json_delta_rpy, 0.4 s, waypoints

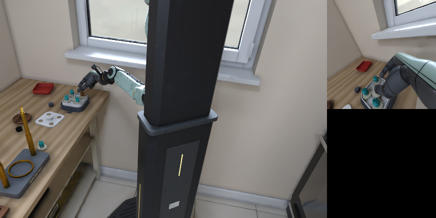R 560 217 109, 17 75 -64, 97 -24 -2, 16, tips 20 31 149, 21 81 150, 8 53 90, -14 49 80. Base. Camera -738 393 841, 73 -39 -56, -43 -90 8

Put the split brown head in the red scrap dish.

{"arm": {"position": {"x": 7.3, "y": -13.7, "z": -29.7}, "rotation": {"roll": 3.3, "pitch": -1.9, "yaw": 1.3}, "thumb": {"thumb_x": -0.2, "thumb_y": -0.7, "thumb_z": 0.0}, "index": {"index_x": -0.1, "index_y": -0.2, "index_z": 0.0}, "middle": {"middle_x": -0.1, "middle_y": 0.2, "middle_z": 0.1}, "ring": {"ring_x": 0.0, "ring_y": 0.0, "ring_z": -0.3}}}
